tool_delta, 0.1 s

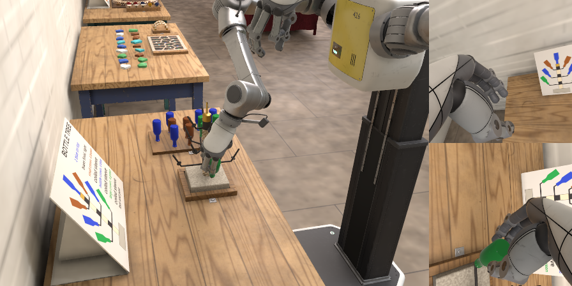R 10 654 1066, -12 87 47, -56 33 -76, 28, tips 15 27 134, 26 72 136, 7 71 136, -12 47 60. L 113 232 831, -11 99 14, 79 0 62, 39, tips 14 -23 134, 26 -78 136, 7 -78 136, -11 -43 71. Base. Camera 1577, 1 48 88, 100 -1 0

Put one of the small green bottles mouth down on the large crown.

R500500497500500500501t500500500i500501500m500501500r500499500 L500500500500500500500t500500500r500499500 B500500500
